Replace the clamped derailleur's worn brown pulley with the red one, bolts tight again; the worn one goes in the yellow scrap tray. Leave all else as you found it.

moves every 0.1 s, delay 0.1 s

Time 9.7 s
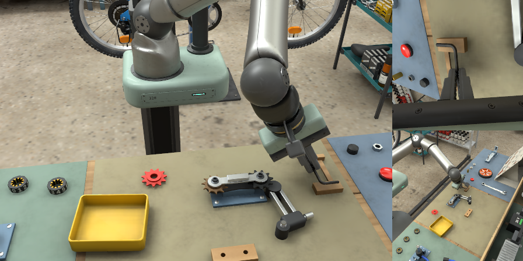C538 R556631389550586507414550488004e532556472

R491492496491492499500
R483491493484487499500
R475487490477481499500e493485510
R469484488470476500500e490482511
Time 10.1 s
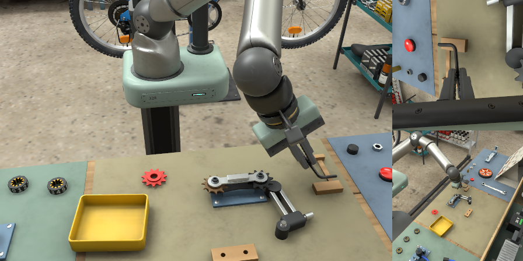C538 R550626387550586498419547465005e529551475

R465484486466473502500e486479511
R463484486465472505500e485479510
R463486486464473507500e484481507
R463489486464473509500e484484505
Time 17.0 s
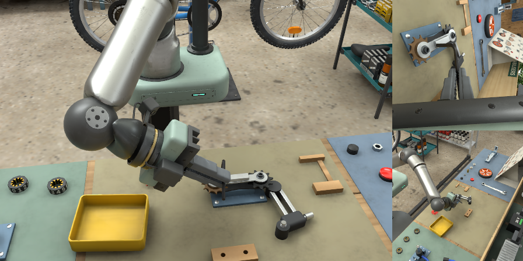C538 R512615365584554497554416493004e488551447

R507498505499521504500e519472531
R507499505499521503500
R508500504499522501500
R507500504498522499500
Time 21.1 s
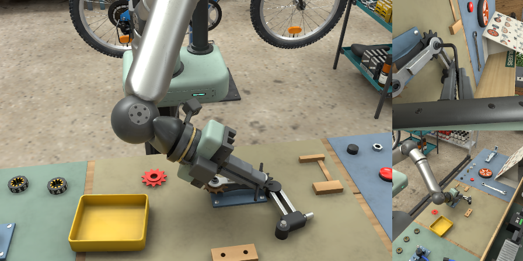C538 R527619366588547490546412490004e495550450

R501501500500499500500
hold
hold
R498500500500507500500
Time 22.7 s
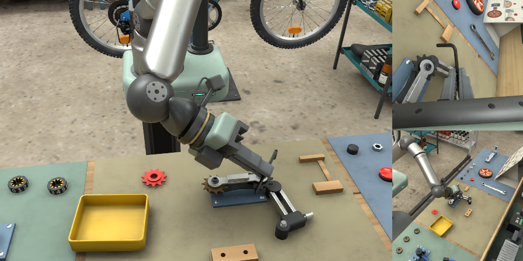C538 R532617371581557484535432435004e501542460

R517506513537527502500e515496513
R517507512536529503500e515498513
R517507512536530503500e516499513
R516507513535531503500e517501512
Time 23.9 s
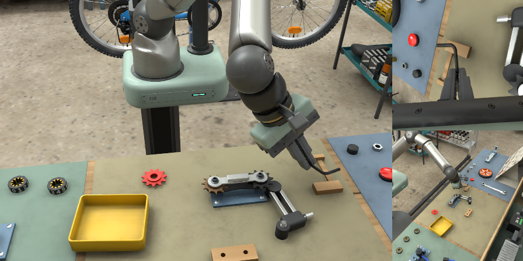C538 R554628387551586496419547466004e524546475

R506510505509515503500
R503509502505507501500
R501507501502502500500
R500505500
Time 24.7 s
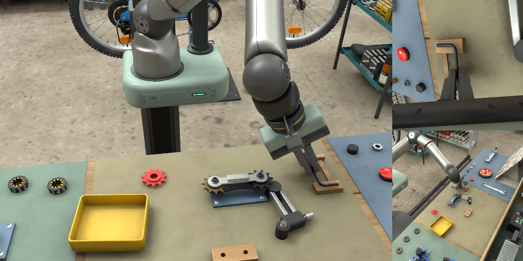C538 R556634389548588498413547488004e527549475

R500500499500500500510
R500500500500500500508
R500500500
hold
hold
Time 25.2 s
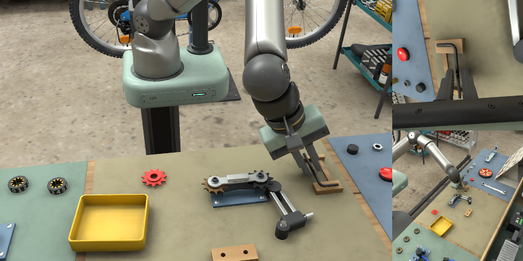C538 R556634389548588498413547488012e527549474

hold
R499498500
R497494500
R495491501
R494490500
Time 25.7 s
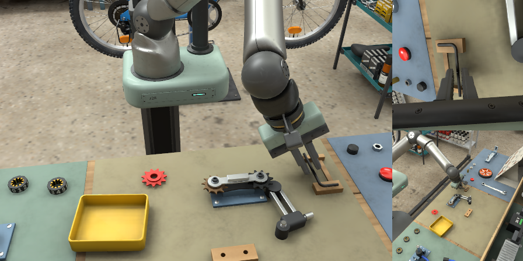C538 R555631389548588498413547488012e526548475

R492492498499498503500
R489494496498496506500
R482494493498493510500
R474492489497491514504e504508495
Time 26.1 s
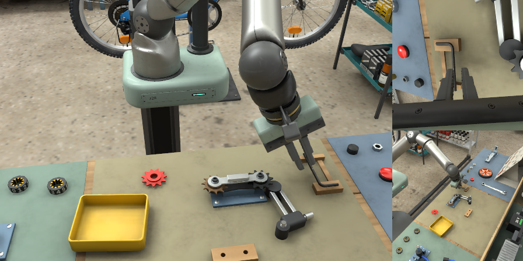C538 R549628387540592498410539481012e525547475

R468490486497488518500e505511493
R465489485497485520500e504512490
R466490485498486519500
R471491488499488516500
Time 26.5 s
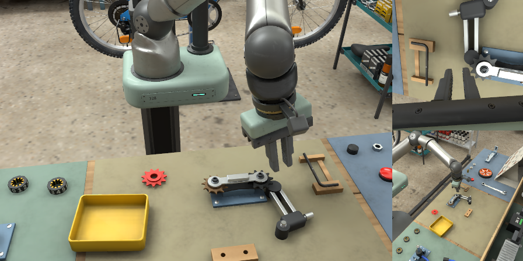C538 R534623381513599499408512461016e527552471

R480493491500491512500
R487496495500495508500
R494499497
hold
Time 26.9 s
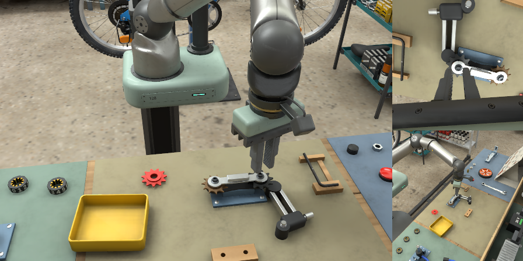C538 R528621378500600500412500453016e527554468

hold
hold
R500503501
R500506500
R501508500
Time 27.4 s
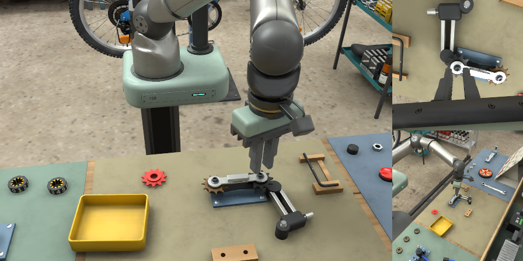C538 R528622378500600500412500453016e527555468

R501509500
R500508500
R500506500
hold
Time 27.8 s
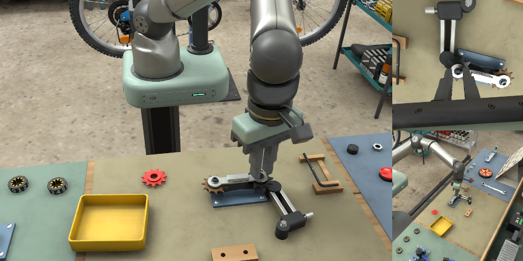C538 R528626378500600500412500453016e528556468

hold
R500500500500499500484
hold
hold
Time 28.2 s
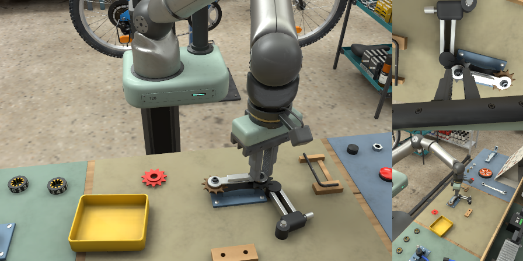C538 R528626378500600500412500453008e528556468

hold
hold
hold
R500500500500477500500
R500500500500453500500
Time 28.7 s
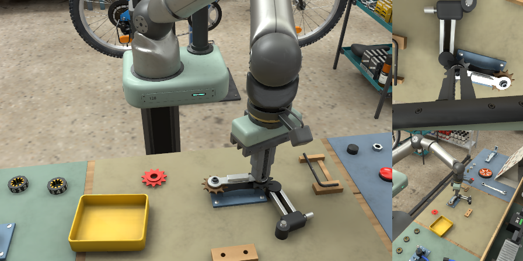C538 R528626378500600500414500448008e527555468

R500500500501444500500
R501500500501444500500e489492498
R501500500500444499500
R501500500500444499500
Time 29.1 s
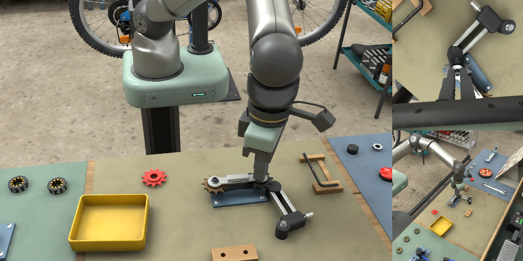C538 R528626378499600500482500402008e522551467

R501500500500444499500
R501500501500444500500e489493497
R500500501500444500500
R500500501501444500500
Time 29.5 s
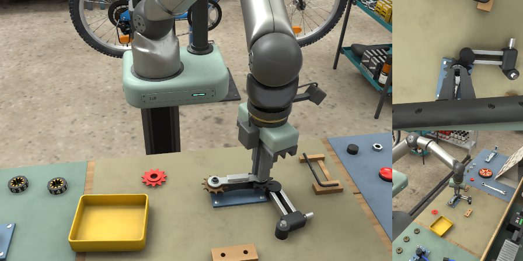C538 R528626378500600500563500422008e516547466

R500500501501444500500
R500500501501443500500
R500500501501444500500e489495496
R500500501501444500500
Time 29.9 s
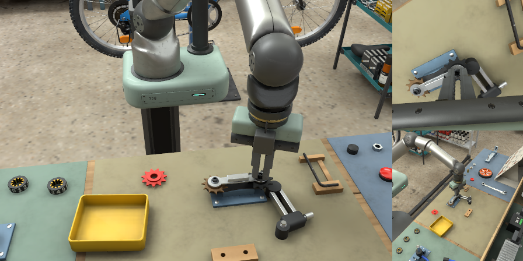C538 R528626378500600500600500498008e510544464

R500500501500444500500
R500500501501444499500
R500500501501444500500
R500500501500444500500e490498497
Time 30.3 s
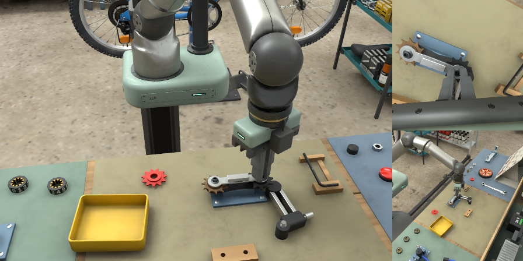C538 R528626378500600500567500574008e504542462

R500500501500444500500
R500500501500444500500
R500500501501444500500
R500500501501448500500
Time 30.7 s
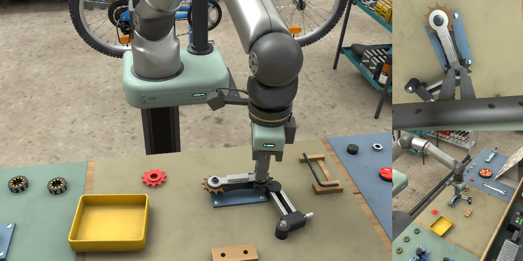C538 R528626378500600500487500599008e499541460

R500500500500468500500
R500500500500489500500
hold
hold
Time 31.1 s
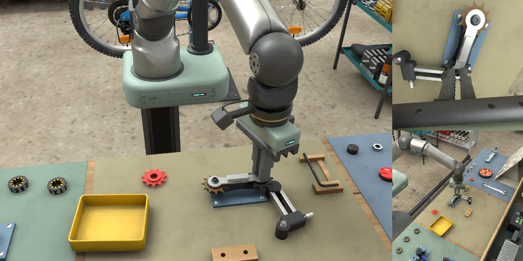C538 R528626378500600500450500586008e497541459

R500500500500500499510
R500500500500500499508
hold
hold
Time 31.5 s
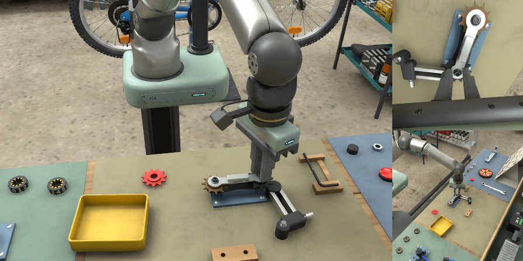C538 R528626378501600500450500586016e497541459

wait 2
R500496500
R500492500500501501500
R499494500500506500500
R498498500500513500500
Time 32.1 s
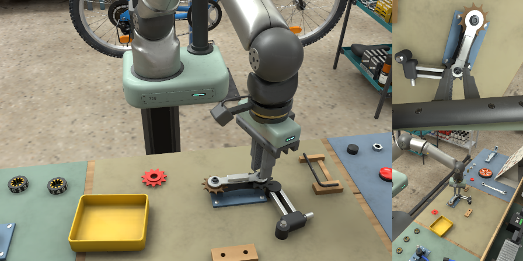C538 R528624378500600500453500588016e497541459

R496499499500524500500
R495499500500534500500e508500503
R493498500501542500500e510500504
R493498499500548500500
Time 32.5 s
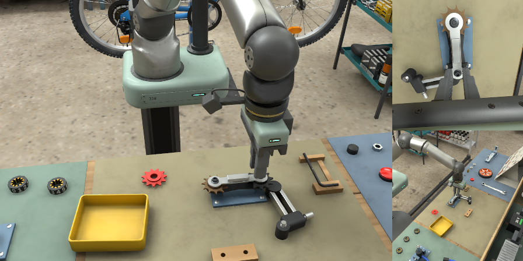C538 R526623378500600500501500600016e499540461

R492498498500551500500
R492498499500551500500
R492499499500551500500
R493499499500552500500
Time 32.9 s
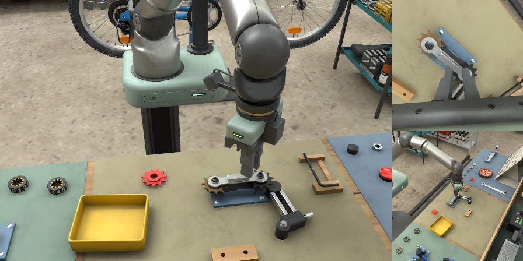C538 R522622377500600500571500570016e502540463

R492498499501552500500
R492498499501551500500e511504503
R492499499500551500500
R493499499500551501500
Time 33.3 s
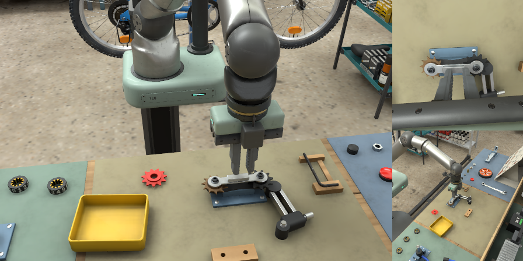C538 R519622377500600500600500498016e507542464

R492499499500551501500
R493500499500551500500
R492499499500551500500
R492499498500551500500
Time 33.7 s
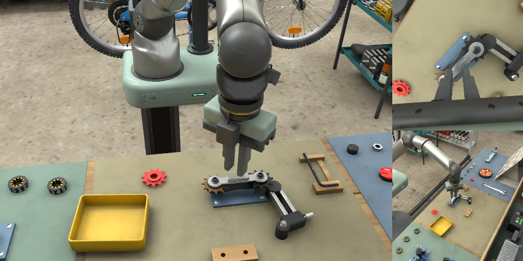C538 R515621376500600500569500428016e510543464

R493500499500551500500e512507501
R492500499500552500500e513508501
R492500499500551500500e511508500
R492500499500551500500
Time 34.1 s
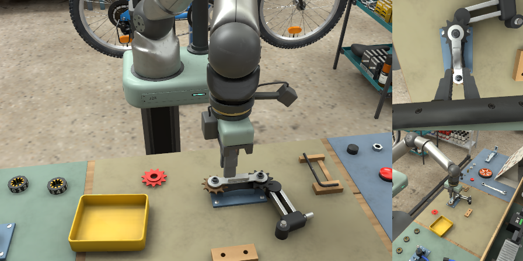C538 R512621376500600500498500400016e515547465

R492500499500551500500
R493501499500550500500
R493501499500545501500
R494500499500539501500
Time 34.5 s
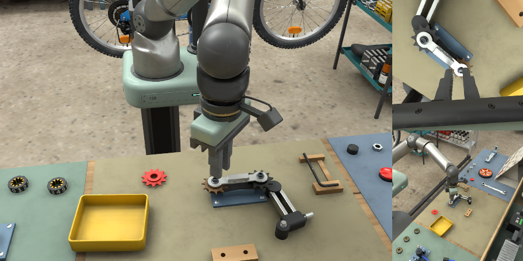C538 R509621375500600500430500429016e519550464

R496500499500528500500
R498501500500517500500
R499500500500508500500
hold
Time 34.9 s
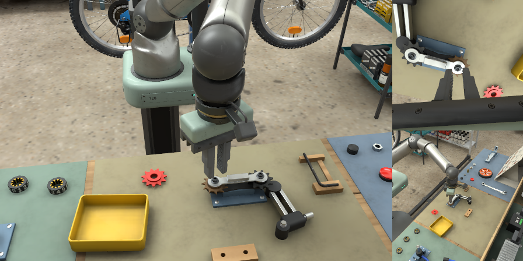C538 R507621375500600500412500453016e520551464

hold
hold
R500503500
R500506500
R500509500e504505499
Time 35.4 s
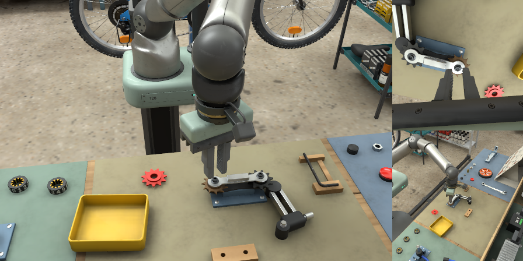C538 R507623375500600500412500453016e520552464

R500509500
R500508500
R500506500
hold
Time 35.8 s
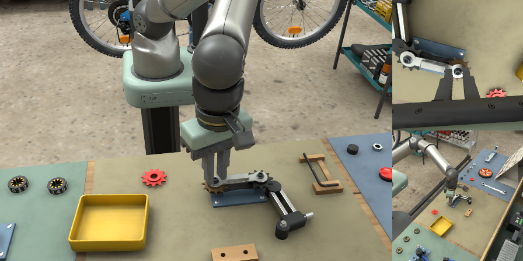C538 R507626375500600500412500453016e521553463

hold
R500500500500500500484
hold
R500500500
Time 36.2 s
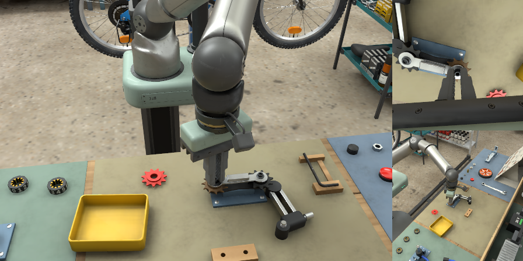C538 R507626375500600500412500453009e521553463

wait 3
R500500500500476500500
R500500500500451500500
R500500500500443500500
R500500500500442499500e487490499
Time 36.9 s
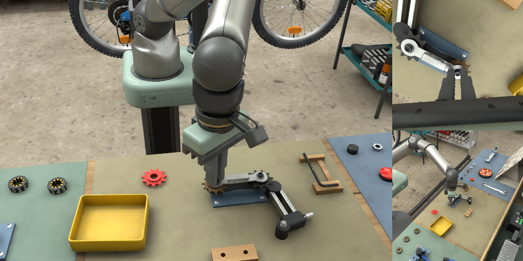C538 R507626375500600500444500417009e517549463

R500500500500442499500
R500500500500442500500
R500500500500442500500
R500500500500442500500
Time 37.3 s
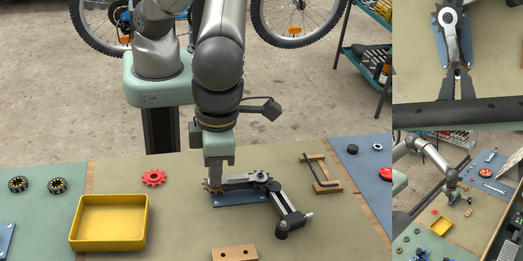C538 R507626375500600500529500404009e510545463

R500500500500442500500
R500500500501442500500e488494498
R500500501501443500500
R500500501500442500500
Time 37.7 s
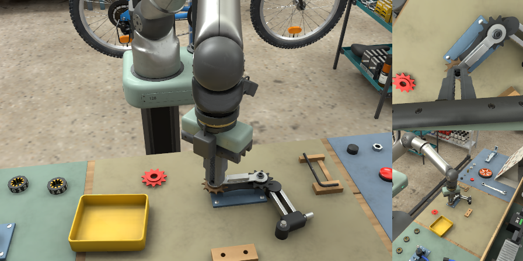C538 R507626375500600500593500462009e504542462

R500500501500442500500
R500500501500442500500
R500500501501442500500e487497497
R500500501501442500500
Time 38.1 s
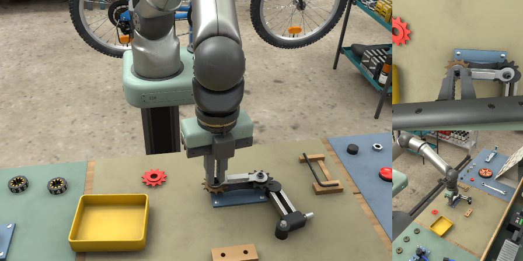C538 R507626375500600499587500549009e498540461

R500500501501442500500
R500500500500442500500
R500500500500442500500
R500500500500442500500e489499497
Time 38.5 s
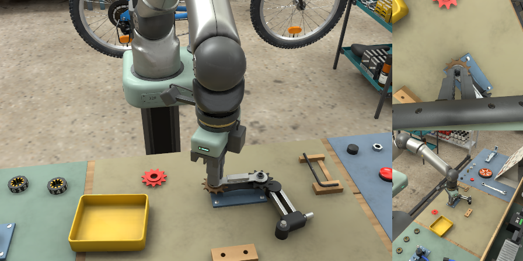C538 R507626375500600500517500599009e491538459

R500500500500442500500
R500500500500442500500
R500500500501442499500
R500500500501442500500
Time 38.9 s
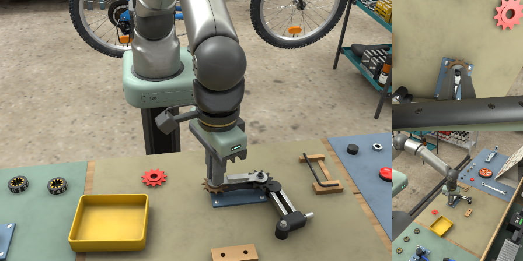C538 R507626375500600500434500575009e485538458

R500500500500442500500
R500500500500446499500e490499498
R500500500500467499500
hold
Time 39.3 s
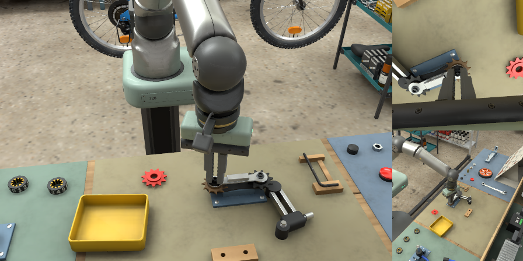C538 R507626375500600500400500504008e481538456

hold
R500500500500500500500
R500500500500500500510
R500500500500500500508
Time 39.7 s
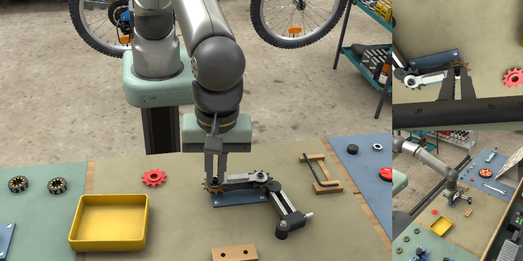C538 R507626375500600500400500500011e481538457

R500499500500504500500
R500497500500525500500
R500495500500547500500
R500496500500556500500
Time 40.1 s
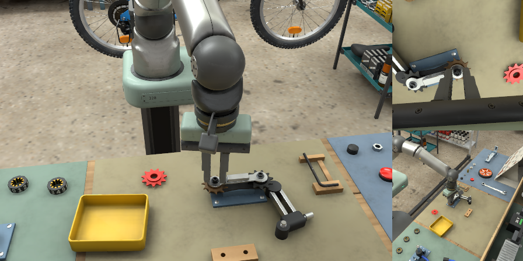C538 R507625375500600500404500526016e483538457

R500499500500557500500
R500500500500558501500
R500500500500558501500
R500500500500558500500e516502504
